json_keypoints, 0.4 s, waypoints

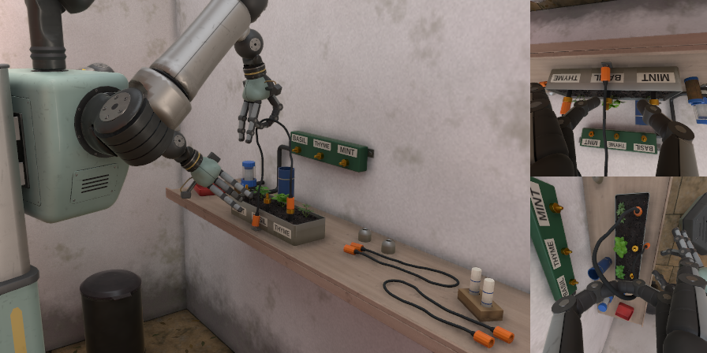R 635 -79 1116, 27 -6 -96, -95 17 -27, 0, tips 0 -9 128, 23 89 140, 0 4 130, -23 78 145. L 560 -17 925, 66 -33 -67, 44 90 0, 53, tips 0 36 145, 23 -101 131, 0 -35 147, -23 -103 129. Base. Camera -482 -989 1349, 75 61 -25, 64 -77 1
{"right": {"points": [603.3, -71.8, 1231.6, 644.7, -81.2, 1118.9, 625.8, -77.8, 1113.4], "thumb": [0.0, -8.7, 128.4], "index": [23.0, 89.1, 140.0], "middle": [0.0, 3.9, 130.5], "ring": [-23.0, 78.0, 144.9]}, "left": {"points": [480.7, 22.0, 1006.2, 576.6, 15.7, 925.4, 544.0, -50.2, 925.3], "thumb": [0.0, 36.4, 145.0], "index": [23.0, -101.1, 130.6], "middle": [0.0, -34.8, 146.7], "ring": [-23.0, -102.8, 129.0]}, "base": [0.0, 0.0, 0.000]}

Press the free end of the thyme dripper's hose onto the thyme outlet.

{"right": {"points": [603.6, -72.0, 1238.5, 645.0, -81.4, 1125.8, 626.1, -78.0, 1120.4], "thumb": [0.0, -5.0, 125.8], "index": [23.0, 89.3, 140.1], "middle": [0.0, -4.0, 125.7], "ring": [-23.0, 77.9, 145.0]}, "left": {"points": [478.6, 8.4, 999.8, 572.3, -0.2, 918.9, 545.9, -57.3, 918.9], "thumb": [0.0, 31.4, 145.0], "index": [23.0, -103.1, 129.2], "middle": [0.0, -29.8, 146.7], "ring": [-23.0, -103.0, 129.0]}}
